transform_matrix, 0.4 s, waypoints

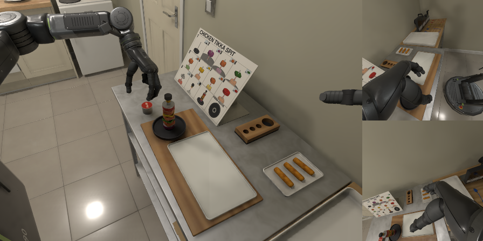R 505 -258 504, 28 77 -57, 81 -51 -29, 96, tips 15 -12 123, 21 106 124, 4 106 125, -13 107 122, -28 104 102. L 435 242 258, -40 -17 -90, -46 89 4, 63, tips 15 -8 125, 24 -86 126, 6 -86 125, -10 -40 66, -21 -39 60. Camera 189 -271 675, 45 55 -70, 78 -62 2
right matrix: 0.515 0.809 0.282 0.505 0.383 -0.512 0.768 -0.258 0.766 -0.288 -0.574 0.504; gripper: 0.096; thumb: 0.015 -0.012 0.123; index: 0.021 0.106 0.124; middle: 0.004 0.106 0.125; ring: -0.013 0.107 0.122; little: -0.028 0.104 0.102
left matrix: -0.796 -0.458 -0.397 0.435 -0.427 0.888 -0.168 0.242 0.429 0.036 -0.902 0.258; gripper: 0.063; thumb: 0.015 -0.008 0.125; index: 0.024 -0.086 0.126; middle: 0.006 -0.086 0.125; ring: -0.010 -0.040 0.066; little: -0.021 -0.039 0.060

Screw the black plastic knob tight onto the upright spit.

right matrix: 0.516 0.808 0.283 0.505 0.383 -0.514 0.768 -0.257 0.766 -0.287 -0.575 0.504
left matrix: -0.785 -0.306 -0.538 0.396 -0.252 0.952 -0.173 0.240 0.566 0.000 -0.825 0.267; gripper: 0.069; thumb: 0.015 -0.005 0.125; index: 0.024 -0.089 0.126; middle: 0.006 -0.089 0.125
